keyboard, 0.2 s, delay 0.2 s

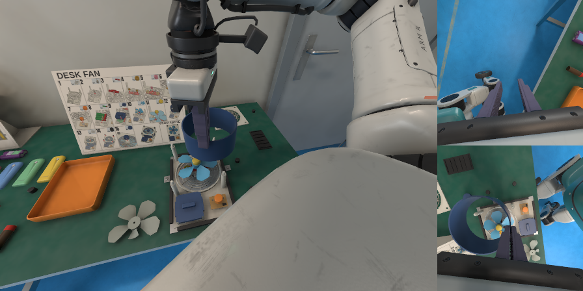R -33 236 242, 0 100 1, -13 1 -99, 3. L -408 310 -117, 0 100 -1, -67 0 74, 40. Base. Head -42 46. Camera 444, 0 72 69, 100 0 0

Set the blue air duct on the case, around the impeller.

R> a6 f38 s6 q6 x3
